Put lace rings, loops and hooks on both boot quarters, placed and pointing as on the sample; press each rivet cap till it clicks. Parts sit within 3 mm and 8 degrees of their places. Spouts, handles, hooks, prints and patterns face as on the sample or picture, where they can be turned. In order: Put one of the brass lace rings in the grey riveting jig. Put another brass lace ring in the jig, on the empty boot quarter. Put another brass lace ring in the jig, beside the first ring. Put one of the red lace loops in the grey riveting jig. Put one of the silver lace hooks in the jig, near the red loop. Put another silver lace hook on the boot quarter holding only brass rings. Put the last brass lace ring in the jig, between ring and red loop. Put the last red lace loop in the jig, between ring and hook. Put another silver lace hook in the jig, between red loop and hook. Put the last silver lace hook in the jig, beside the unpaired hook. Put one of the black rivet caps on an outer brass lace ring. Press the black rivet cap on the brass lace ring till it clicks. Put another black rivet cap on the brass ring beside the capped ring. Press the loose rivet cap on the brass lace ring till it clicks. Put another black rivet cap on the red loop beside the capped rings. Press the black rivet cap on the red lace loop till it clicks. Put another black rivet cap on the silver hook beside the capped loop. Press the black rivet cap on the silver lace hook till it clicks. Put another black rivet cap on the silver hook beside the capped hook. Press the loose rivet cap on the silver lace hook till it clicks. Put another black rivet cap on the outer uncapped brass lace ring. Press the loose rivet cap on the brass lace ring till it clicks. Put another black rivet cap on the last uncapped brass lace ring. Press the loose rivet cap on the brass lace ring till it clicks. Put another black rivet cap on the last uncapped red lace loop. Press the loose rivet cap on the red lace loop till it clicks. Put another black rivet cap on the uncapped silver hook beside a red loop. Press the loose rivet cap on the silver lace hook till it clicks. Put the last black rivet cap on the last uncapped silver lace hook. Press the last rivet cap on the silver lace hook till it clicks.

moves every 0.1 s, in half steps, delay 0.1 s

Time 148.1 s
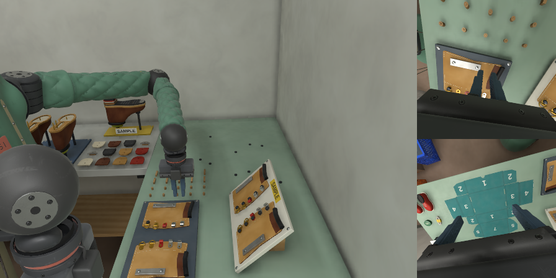C525 R452598313500600500500500600110e338539257 L467662480500600500600500500017e431594601

L584498591
L584498591
L583500590
L583498590
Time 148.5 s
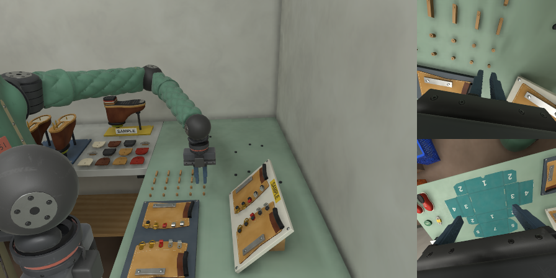C525 R452598313500600500500500600110e338539257 L485662499500600500600500500017e423592608

L584498591e493488507
L579500585
L574502582
L564510571
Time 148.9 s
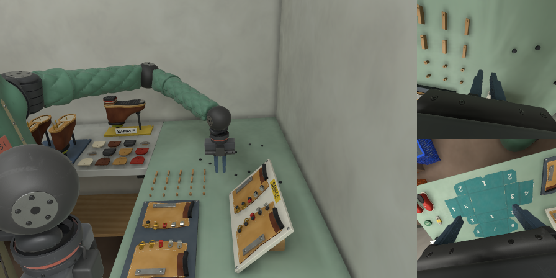C525 R452598313500600500500500600110e338539257 L502662517500600500600500500017e420589611

L552516556
L536524540
L522526528
L510522514
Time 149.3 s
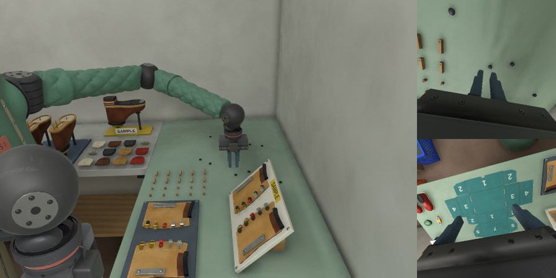C525 R452598313500600500500500600110e338539257 L514666529500600500600500500017e420591611

L501518506
L497510501
L497504501
L499500502
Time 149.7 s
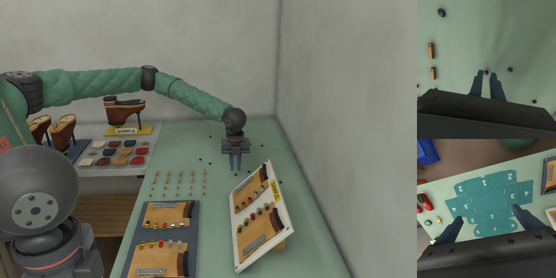C525 R452599313500600500500500600110e338540257 L516670531500600500600500500017e420592611

hold
hold
hold
L497506501
L499514502
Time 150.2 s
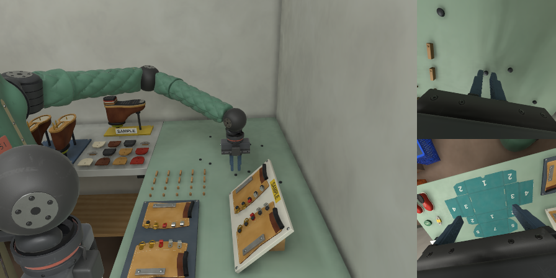C525 R452599313500600500500500600110e338539257 L516671531500600500600500500017e420593611

L499518502
L499516502e512506489
L497514501
L499508502
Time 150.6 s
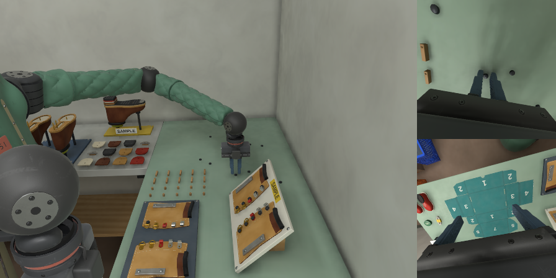C525 R452598313500600500500500600110e338539257 L516675531500600500600500500017e420594610

L497504501
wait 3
L499498502500500500484
hold
hold
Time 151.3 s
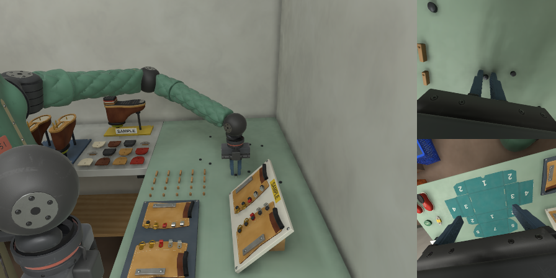C525 R452599313500600500500500600110e338539257 L516676531500600500600500500017e421594610

hold
hold
hold
L497490501
L497474501
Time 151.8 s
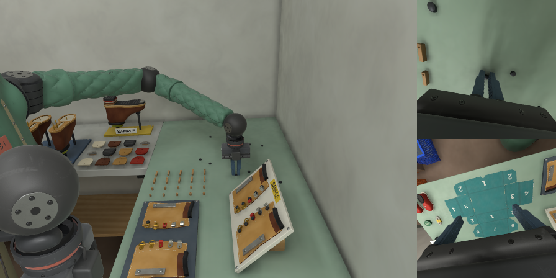C525 R452599313500600500500500600110e338539257 L516676531500600501600500500011e421594610

L490458494
L480446480
L460446458
L441452437e507486497
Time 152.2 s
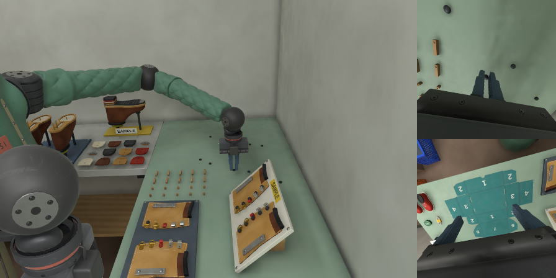C525 R452599313500600500500500600110e338539257 L513667528500600501600500500011e420592611

L424470419e513490491
L412484404
L408496399
L405500395
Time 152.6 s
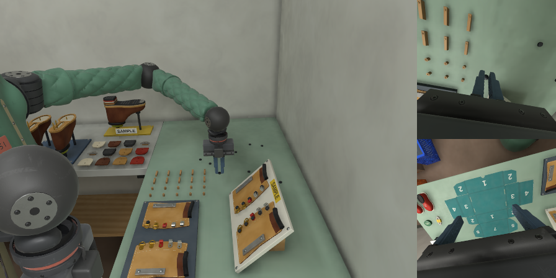C525 R452599313500600500500500600110e338539257 L497662510501600501600499500011e421589611

L405498395
L408498399e541516457
L406498398e545512455
L404498397e550514447
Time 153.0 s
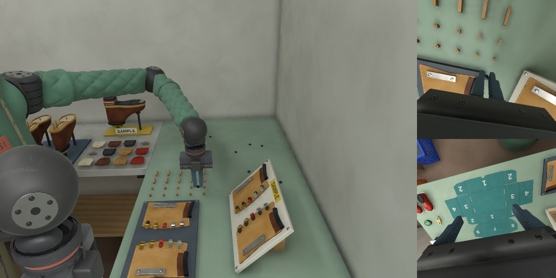C525 R452598313500600500500500600110e338539257 L477662488500600501600500500011e427593605

L406500398
L413498402
L421498412
L431498426
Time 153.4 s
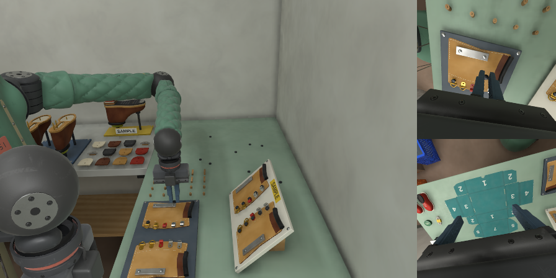C525 R452599313500600500500500600110e338539257 L459662467500600501600500500011e437596593

L444500443
L453500454
L472504470
L487510487
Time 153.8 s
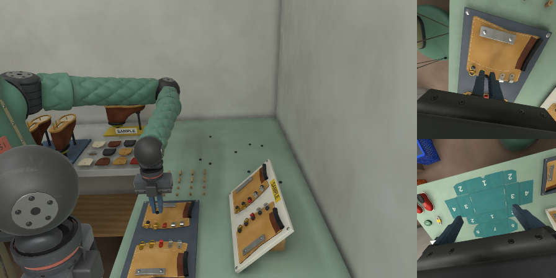C525 R452599313500600500500500600110e338539257 L448663456500600501600500500011e444600582

L497512498
L498508503
hold
hold
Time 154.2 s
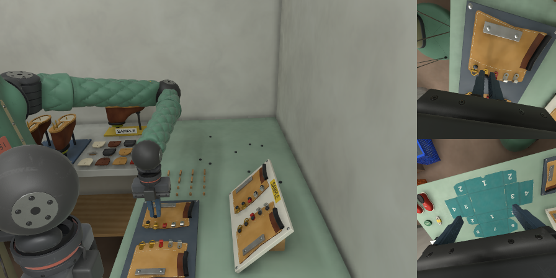C525 R452598313500600500500500600110e338539257 L447665455500600501600500500011e445602580

hold
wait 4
L499508502e502502497
L498516503e500506496
L498520503e499510497
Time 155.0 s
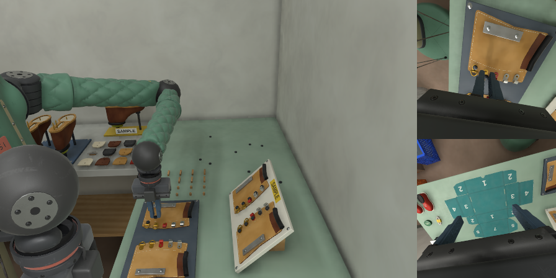C525 R452598313500600500500500600110e338539257 L447666455500600500600500500011e445602580

L498518503
L497516501
L497510501
L497506501
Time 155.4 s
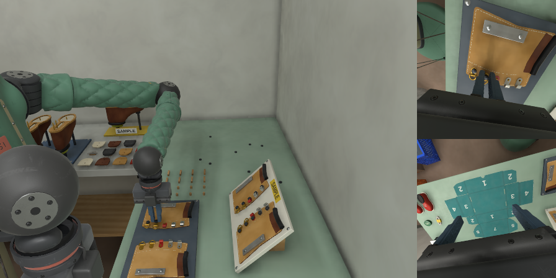C525 R452599313500600500500500600110e338539257 L447670455500600501600500500011e444604580

L499504502
L499502502
L499500502
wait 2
L499498502500500500510
L499498502500500500506
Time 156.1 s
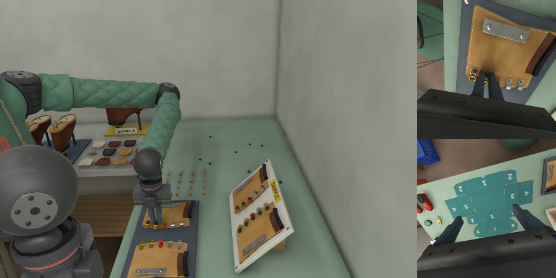C525 R452599313500600500500500600110e338539257 L447671455500600500600500500011e444605580

hold
hold
hold
hold
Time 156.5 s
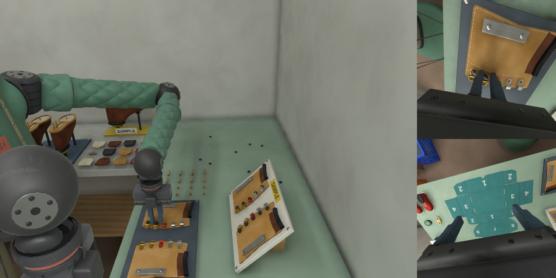C525 R452599313500600500500500600110e338539257 L447671455500600501600500500017e444605580

L496494502
L496488502
L503486502
L514488500
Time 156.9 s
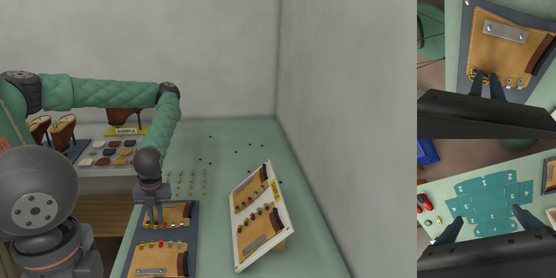C525 R452599313500600500500500600110e338539257 L447670455500600501600500500017e444604580

L518494502
L512500500
L504506500
L499510502
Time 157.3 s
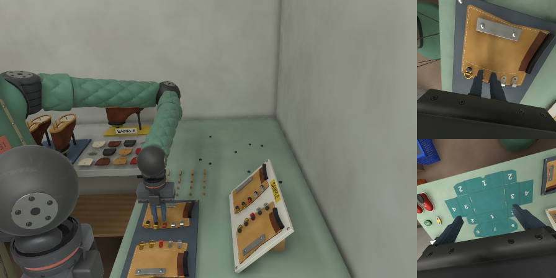C525 R452599313500600500500500600110e338539257 L450670455500600501600500500017e445604580

L498512503
L498518503
L498524503
L498530503
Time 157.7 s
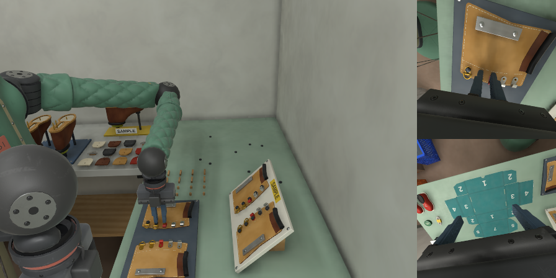C525 R452598313500600500500500600110e338539257 L450671455500600500600500500017e444604580

L498532503
hold
L498532503501500498500
hold
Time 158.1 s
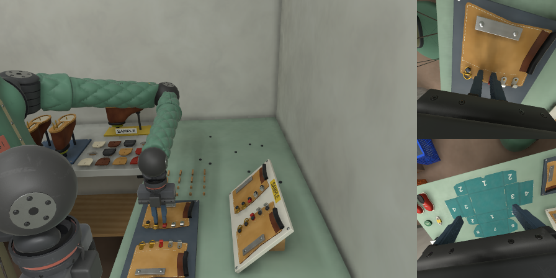C525 R452599313500600500500500600110e339538257 L450671455499600500600501500017e444605580

hold
L498516503
L498498503
L498484503
L498470506e507478497
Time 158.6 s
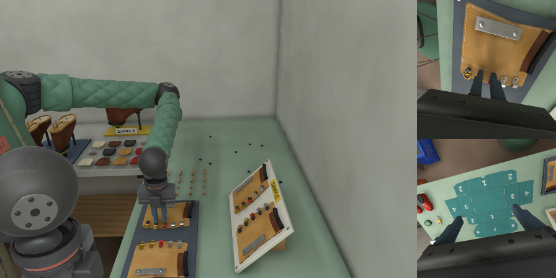C525 R452599313500600500500500600110e339539257 L450671455499600500600501500017e444605580

L504460524
L512462548
L526470575500498500500
L535482595500496500500
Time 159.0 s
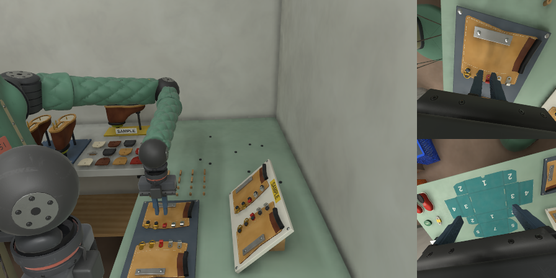C525 R452598313500600500500500600110e338539257 L452664459500600500600500500017e442600585

L542490614
L543496619500498500500e429478583
L544498622500496500500e426476579
L543498619e428482568
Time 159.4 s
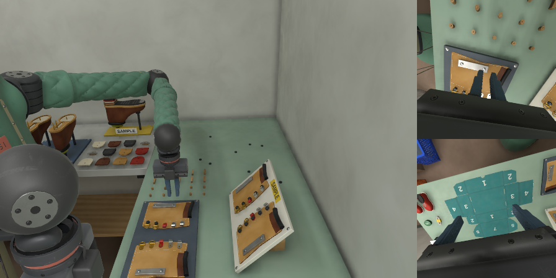C525 R452598313500600500500500600110e338539257 L460662481500600500600500502017e429595603

L544498622501496498500e427484563
L543498619e433484554
L545498623500496500500e432484552
L545498623500496500500e436488545
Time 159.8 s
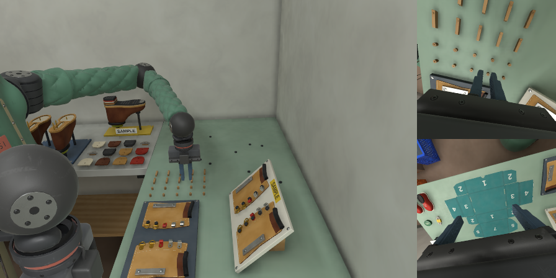C525 R452598313500600500500500600110e338539257 L470662506500600500600500505017e413590617

L544498625e444486536
L542500621501498498500e450488530
L541500618501496498500e456492524
L539504607e464494520
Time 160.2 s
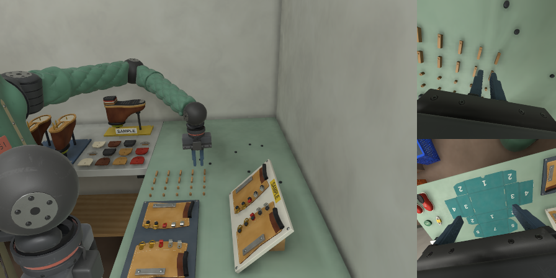C525 R452599313500600500500500600110e338539257 L480662531500600500600500507017e399587627

L533512594500498500500
L528516579500498500500
L518524554
L513528536
